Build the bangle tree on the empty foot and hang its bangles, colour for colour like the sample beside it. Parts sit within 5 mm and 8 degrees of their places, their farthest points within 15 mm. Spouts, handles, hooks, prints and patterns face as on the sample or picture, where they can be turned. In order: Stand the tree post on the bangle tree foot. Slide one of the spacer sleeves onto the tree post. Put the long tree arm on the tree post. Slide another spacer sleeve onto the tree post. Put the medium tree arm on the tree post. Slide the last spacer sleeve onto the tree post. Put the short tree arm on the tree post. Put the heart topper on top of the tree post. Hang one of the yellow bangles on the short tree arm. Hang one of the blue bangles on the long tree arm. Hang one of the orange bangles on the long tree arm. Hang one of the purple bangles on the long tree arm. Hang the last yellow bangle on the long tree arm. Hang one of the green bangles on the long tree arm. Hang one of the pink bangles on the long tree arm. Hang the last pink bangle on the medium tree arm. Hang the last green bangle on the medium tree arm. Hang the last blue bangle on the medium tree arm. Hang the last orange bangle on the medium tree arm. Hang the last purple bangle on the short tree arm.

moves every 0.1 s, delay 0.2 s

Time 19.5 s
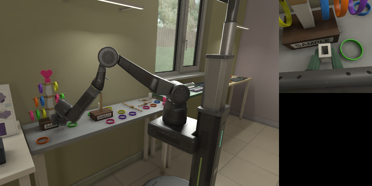C516 R377624492460570558582500557024e460514464

R516460514500512500500
R521458519500516500500
R524461521500518500500
R525463523500519500500
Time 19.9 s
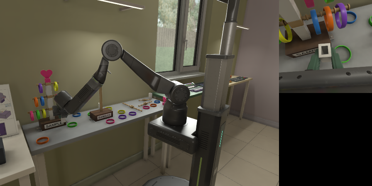C516 R381610496466570562588501547024e465506465

R525462523500519500500
R526462522500519500500
R526462521500520500500
R525462521501520499500
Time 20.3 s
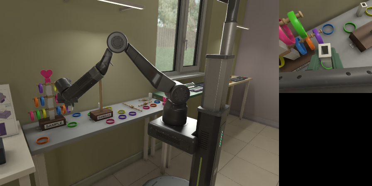C516 R391594506484571569598501522024e471497468

R525462522501519499500
R525462521500519500500
R526462521500519500500
R525462521500519500500
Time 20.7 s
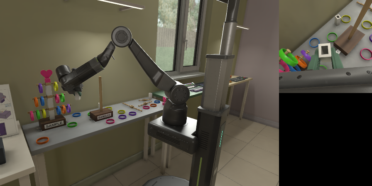C516 R401579515504570571600500494024e476490472

R525462521500519500500
R526463520500519500500
R526463520500519500500
R527464520500519500500
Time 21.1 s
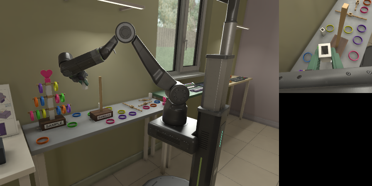C516 R411563524523571566594501467024e481485478

R527465521500519500500
R528468521500519499500
R528471522501518499500
R527479521500516499500
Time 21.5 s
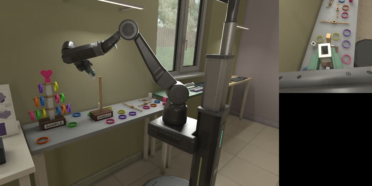C516 R422548533540571557581501442024e485481484

R524487518500513500500
R516498511500509500500
R509505505
R504505502
